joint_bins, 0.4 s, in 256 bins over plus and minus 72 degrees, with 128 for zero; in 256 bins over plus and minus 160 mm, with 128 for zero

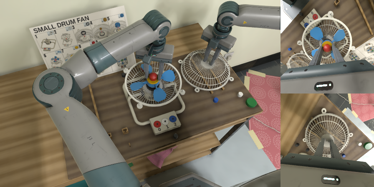R joints 98 41 -101 96 -85 84 114, 641 -245 96, 0 0 -100, -87 -50 0, 24. L joints 98 22 -89 96 97 -93 -136, 602 54 168, 0 0 -100, 51 86 0, 42. Torso joints 636. Base. Camera 150 250 849, 49 -15 -86, -33 -94 -2

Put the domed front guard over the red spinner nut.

128 128 128 128 128 128 128 49 131 128 124 127 131 131 210 83 128 128 128 128
